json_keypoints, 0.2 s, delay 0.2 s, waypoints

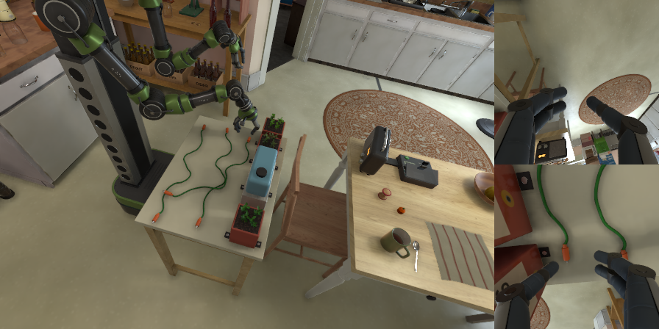R 604 29 72, 0 7 -100, -100 0 0, 52, tips 0 -35 145, 12 34 147, -12 34 147. L 462 410 203, 35 18 -92, 12 96 23, 29, tips 0 23 145, 12 -23 146, -12 -23 146. Base. Camera 742 -834 877, -7 63 -77, 96 25 12
{"right": {"points": [604.2, 20.9, 191.9, 640.5, 29.2, 72.3, 568.3, 29.4, 72.2], "thumb": [0.0, -35.2, 145.4], "index": [11.5, 33.9, 146.6], "middle": [-11.5, 34.5, 146.9]}, "left": {"points": [419.3, 388.5, 313.5, 464.6, 433.2, 208.9, 458.5, 386.1, 197.6], "thumb": [0.0, 23.3, 145.3], "index": [11.5, -22.6, 146.4], "middle": [-11.5, -22.6, 146.4]}, "base": [0.0, 0.0, 0.000]}

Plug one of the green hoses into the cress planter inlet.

{"right": {"points": [610.6, 18.2, 167.7, 648.1, 27.0, 48.2, 574.6, 27.4, 47.8], "thumb": [0.0, -36.2, 145.4], "index": [11.5, 34.9, 146.6], "middle": [-11.5, 34.2, 146.9]}, "left": {"points": [418.3, 389.0, 314.0, 464.2, 433.1, 209.3, 458.2, 385.8, 198.3], "thumb": [0.0, 23.7, 144.9], "index": [11.5, -22.9, 146.4], "middle": [-11.5, -22.9, 146.4]}, "base": [0.4, 0.5, 0.000]}
